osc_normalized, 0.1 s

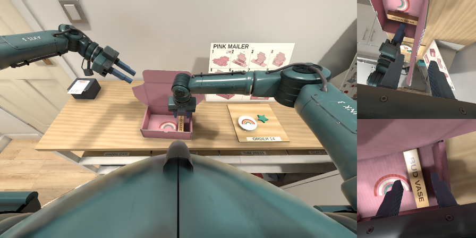R 489 -16 893, 18 -2 -98, -5 -100 1, 47. L 559 193 1059, -5 -76 -65, 100 -7 0, 40. Base. Head 0 53. Camera 104 0 1372, 60 0 -80, 0 -100 0

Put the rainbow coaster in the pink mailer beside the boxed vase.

[-0.048, -0.107, 0.073, 0.000, 0.042, 0.000, -0.50, 0.000, 0.000, 0.000, 0.000, 0.000, 0.000, 0.27, 0.000, 0.000, 0.000, 0.000, 0.000]
